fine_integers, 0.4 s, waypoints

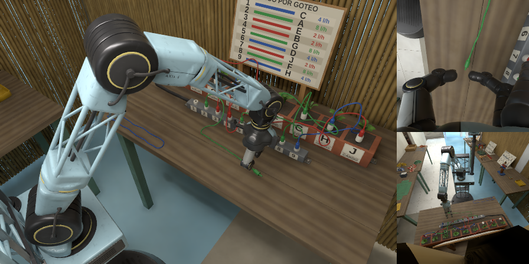R 672 -172 94, -2 4 -100, 97 24 -1, 22, tips 0 -24 158, 30 125 157, 0 22 160, -30 124 157. Base. Camera 120 -594 953, 42 56 -72, 76 -65 -6
67245,-17226,9367,-19083,-24461,-239,2230,0,-2390,15786,3034,12472,15681,0,2170,16033,-3034,12436,15706,0,0,0

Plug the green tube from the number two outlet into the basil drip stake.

69788,-17564,6940,-21233,-24673,-2200,2212,0,-2369,15778,3034,12414,15700,0,2246,15955,-3034,12457,15687,-2,1,1
